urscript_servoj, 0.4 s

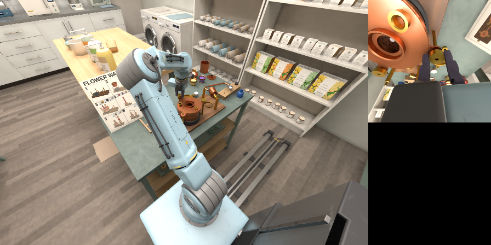R joints -5 46 -60 95 21 78 157, 510 -280 140, 0 1 -100, 91 41 1, 26. Torso joints 418. Base. Camera 0 134 643, 51 -43 -75, -65 -76 0
servoj([-0.0818, 0.7944, -1.0510, 1.6549, 0.3702, 1.3572, 2.7406])
rq_move(162)
set_torso([0.418])
set_base([0.000, 0.000, 0.0000])

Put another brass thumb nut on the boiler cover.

servoj([-0.1460, 0.8811, -1.2011, 1.6646, 0.4550, 1.4606, 2.8746])
rq_move(255)
